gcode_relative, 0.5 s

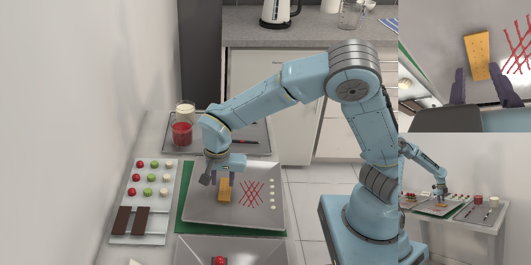R 512 -8 48, 1 -1 -100, -100 8 -1, 36. Camera 507 718 728, 6 -81 -58, -100 -6 -2

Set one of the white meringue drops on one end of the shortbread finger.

G91 G1 X92.4 Y9.1 Z5.0 A0.0 B0.1 C3.0 S32.9
